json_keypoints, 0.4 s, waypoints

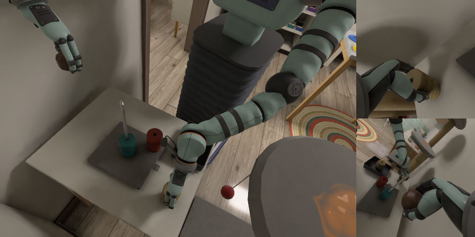R 615 -175 379, 0 0 -100, 9 100 0, 45, tips 13 10 105, 18 68 105, 3 67 105. L 596 166 68, 0 0 -100, -91 -42 0, 50, tips 13 -9 105, 18 -71 105, 3 -71 105. Base. Camera 766 217 672, -54 -28 -79, -62 77 15
{"right": {"points": [614.7, -174.9, 498.5, 612.1, -206.9, 378.5, 618.2, -142.7, 378.5], "thumb": [13.4, 10.4, 104.6], "index": [17.7, 67.9, 105.4], "middle": [3.1, 67.0, 105.4]}, "left": {"points": [596.1, 166.1, 188.2, 564.4, 151.2, 68.2, 627.9, 180.5, 68.1], "thumb": [12.5, -8.6, 104.5], "index": [18.5, -71.2, 105.4], "middle": [2.8, -71.2, 105.0]}, "base": [0.0, 0.0, 0.000]}

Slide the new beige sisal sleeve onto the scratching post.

{"right": {"points": [615.5, -174.7, 498.5, 613.6, -199.1, 378.5, 618.2, -149.9, 378.5], "thumb": [14.6, 25.4, 102.5], "index": [16.6, 57.4, 104.2], "middle": [3.8, 62.9, 104.3]}, "left": {"points": [596.1, 166.4, 236.8, 570.4, 154.1, 116.8, 621.9, 177.9, 116.7], "thumb": [13.7, -19.6, 103.6], "index": [17.4, -63.8, 105.0], "middle": [4.0, -66.7, 104.7]}, "base": [0.1, 0.0, 0.000]}
